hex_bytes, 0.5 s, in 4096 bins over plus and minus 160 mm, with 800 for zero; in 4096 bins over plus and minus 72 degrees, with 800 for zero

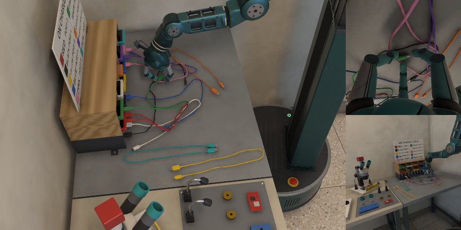R -111 1034 1017, 2 99 14, 92 -7 39, 32, tips 0 -22 152, 26 15 153, -18 11 153. Base. Camera 1058, -5 78 62, 100 6 0

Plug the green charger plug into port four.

8B59BB58A800800800C7C800800800800800800800800800800800800
